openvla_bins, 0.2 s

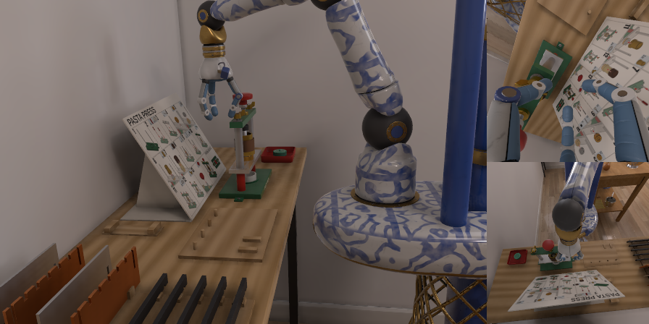R -68 -133 1269, 5 96 29, -98 -1 19, 50, tips 0 -35 147, 28 17 146, -28 16 146. Base. Camera 1273, -5 -96 -29

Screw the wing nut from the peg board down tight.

134 124 141 128 128 128 86 128 129 128 128 128 128 128 128 128 128 128 128
